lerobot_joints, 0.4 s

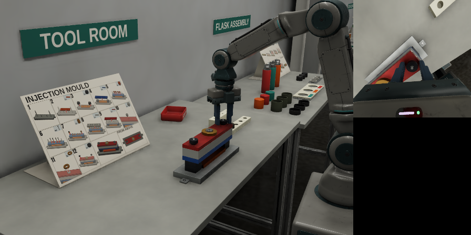R joints 4 11 -5 110 1 60 31, 483 -65 124, -1 0 -100, -65 -76 0, 36. Torso joints 429. Base. Camera 48 1138 566, 44 -84 -32, -89 -46 0
{"j1.pos": 4.3, "j2.pos": 11.2, "j3.pos": -5.1, "j4.pos": 109.7, "j5.pos": 1.3, "j6.pos": 59.8, "j7.pos": 30.5, "grip.pos": 33, "t1.pos": 429.0, "forward.pos": 0.0, "left.pos": 0.0, "turn_left.pos": 0.0}

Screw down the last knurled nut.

{"j1.pos": 4.4, "j2.pos": 11.0, "j3.pos": -4.9, "j4.pos": 109.8, "j5.pos": 1.2, "j6.pos": 59.7, "j7.pos": 28.7, "grip.pos": 33, "t1.pos": 429.0, "forward.pos": 0.2, "left.pos": 0.0, "turn_left.pos": 0.0}
